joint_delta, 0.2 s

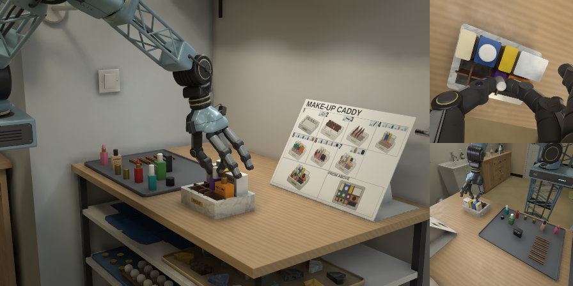R joints 81 56 64 115 -74 46 93, 605 -342 120, 20 -6 -98, 36 -92 13, 11, tips 0 -19 176, 30 96 175, 0 15 178, -30 98 176. Torso joints 531. Camera -156 -1680 544, 48 85 -22, 87 -50 -1

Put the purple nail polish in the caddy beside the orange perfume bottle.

R498501496500496496503489t500509497i500500500m500487495r500500500 T499
